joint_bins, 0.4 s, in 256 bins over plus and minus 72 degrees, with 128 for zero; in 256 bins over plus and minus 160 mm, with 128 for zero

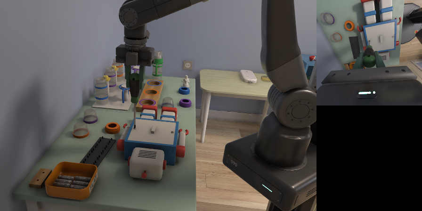R joints 38 28 86 0 66 -84, 388 -344 247, 0 0 -100, -72 70 -1, 31. Torso joints 430. Base. Camera 776 386 585, -49 -75 -45, -85 53 4

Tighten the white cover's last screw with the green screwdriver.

128 128 128 128 128 180 49 128 128 128 128
